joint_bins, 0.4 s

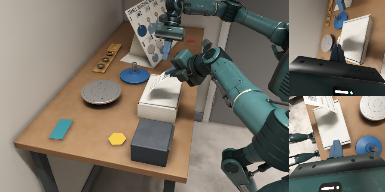R joints 100 36 -86 79 -63 77 -42, 544 -100 157, 5 52 -85, 100 -9 0, 0. L joints 114 48 -102 122 -116 45 -12, 503 62 183, 66 -50 -56, -65 -1 -76, 0. Torso joints 302. Base. Camera 421 780 609, 19 -79 -59, -97 -24 1

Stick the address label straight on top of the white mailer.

128 128 128 128 128 128 128 1 113 90 128 107 98 133 157 0 128 128 128 128
